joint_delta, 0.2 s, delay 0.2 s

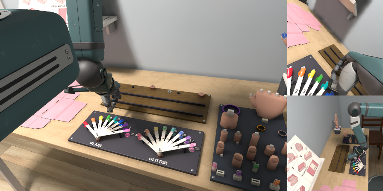R joints -8 74 126 -59 0, 424 67 856, 3 0 -100, 99 14 3, 4, tips 18 33 107, 18 59 109, 6 44 67. Torso joints 863. Base. Camera -45 -256 1273, 76 33 -56, 34 -93 -9

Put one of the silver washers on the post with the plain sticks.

R479565595343501496t500502499i501496498m500500500 B500500500
